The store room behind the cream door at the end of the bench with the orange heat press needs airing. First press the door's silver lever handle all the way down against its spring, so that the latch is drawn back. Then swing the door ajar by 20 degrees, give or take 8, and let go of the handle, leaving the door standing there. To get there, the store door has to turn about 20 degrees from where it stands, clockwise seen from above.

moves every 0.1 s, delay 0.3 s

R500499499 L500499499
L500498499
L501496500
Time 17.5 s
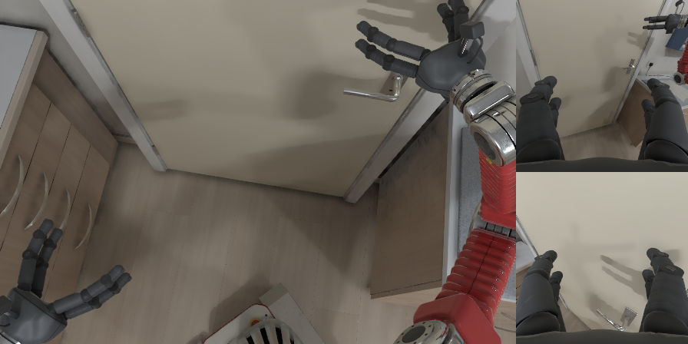C572 R561648361458522588590496544126t518426647i518574647m482574647r482426647e618708292 L435682275552516584586485451126t518574647i518426647m482426647r482574647e395715157

R501499500e498501496 L501492500e500493500
R501500500e496501493 L500490500e500489498
Re496501492 L500488499e500486497
R500500499e495501491 L501486499e500486498
Re495500489 L501482499e501483499
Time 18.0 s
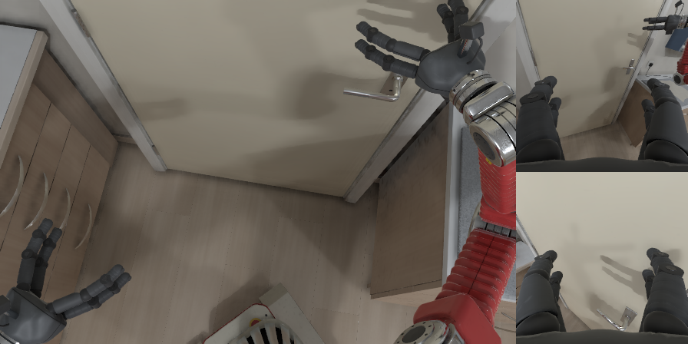C572 R561648362458523588590496544126t518426647i518574647m482574647r482426647e617708291 L435680275552516584586485450126t518574647i518426647m482426647r482574647e394714157

Re494499487 L500480500e501481499
Re494499486 L500479499e500479499
Re494498485 L500478499e500479499
Re494498484 L500478499e500478499
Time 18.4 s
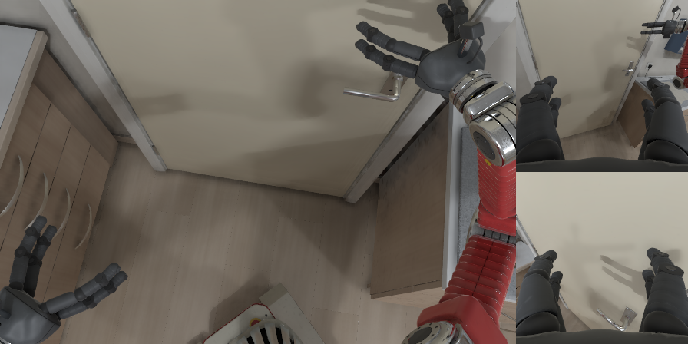C572 R561648361458522588590496544126t518426647i518574647m482574647r482426647e616708288 L435674275552516584586485451126t518574647i518426647m482426647r482574647e394707156

Re494497483 L500477500e500478500
Re494496483 L501477500e500478500
Re494495483 L501477500e500478500
Re494494482 L500478499e500478499
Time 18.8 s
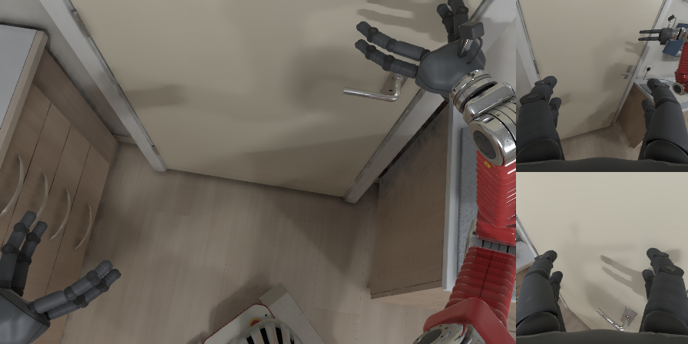C572 R561648361458522588590496544126t518426647i518574647m482574647r482426647e613707282 L435666275552516584586485450126t518574647i518426647m482426647r482574647e394698156

Re494493482 L500479499e501479498
Re495493482 L500481499e501480498
Re496493485 L500483500e500483499
Re496494488 L500485500e500485499
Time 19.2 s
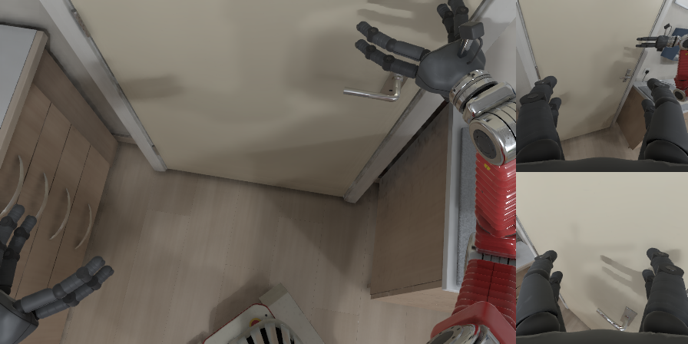C572 R561648361458522588590496544126t518426647i518574647m482574647r482426647e611704275 L435656275552516584586485450126t518574647i518426647m482426647r482574647e394689156

Re496495491 L501487500e500488499
R500498500e498496493 L501490499e500491499
Re499497495 L500493499e500494500
R501498499 L500495499e500497500
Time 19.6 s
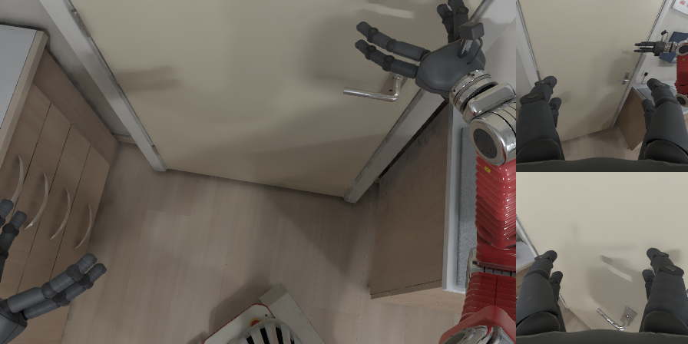C572 R561648361458522588590496544126t518426647i518574647m482574647r482426647e609701268 L435649275552516584586485451126t518574647i518426647m482426647r482574647e394681155

L500497500e500499500
hold
hold
hold
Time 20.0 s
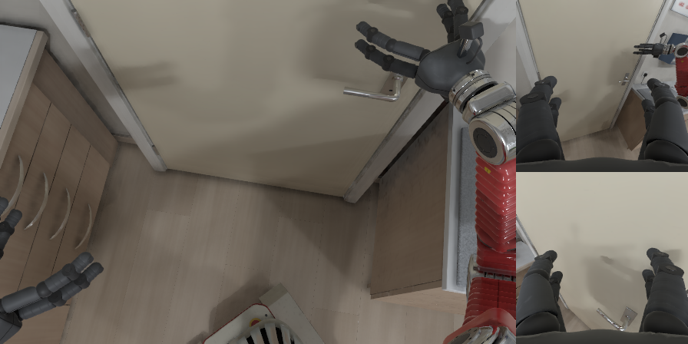C572 R561648361458522588590496544126t518426647i518574647m482574647r482426647e608700266 L435647275552516584586485451126t518574647i518426647m482426647r482574647e394678155

R501501500499498498500t500504500i500496500m500496500r500504500
R501506500499496495500t500507500i500493500m500493500r500507500
R503514499498493491500t500510500i500490500m500490500r500510500
R504521497496490488500t500510500i500490500m500490500r500510500
